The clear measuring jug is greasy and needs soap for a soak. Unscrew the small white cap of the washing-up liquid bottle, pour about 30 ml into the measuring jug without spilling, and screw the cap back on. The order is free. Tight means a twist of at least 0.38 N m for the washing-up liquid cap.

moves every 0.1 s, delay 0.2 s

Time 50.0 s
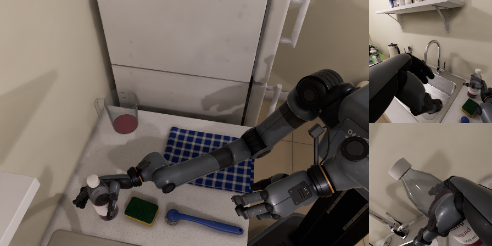C551 R435727358460513409408501540092t516491623i528600625m506599625r483596621e563727416 L535663333445577530568521570047t517485623i526422624m506422624r487460566e628615264

R512494526
R514493530t501506502i500499500
R514492532t501512503i500494501m500498500
R514490531t501519504i499490502m500495500
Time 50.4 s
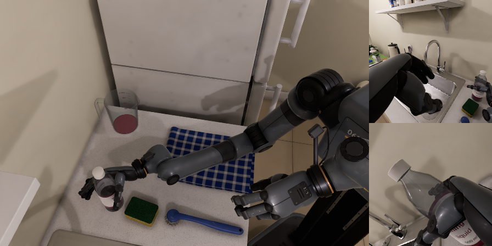C551 R439725367460513409409501540096t516488622i529601625m506600625r483596621e568728426 L535663333445577531568521570047t517485623i526422624m506422624r487460566e628615264

R514486529
R512482526t501507502i500497501m500499500
R509479520t501499500i500501500m500502500
R507480514t501496500i500502500m500503500e503494517
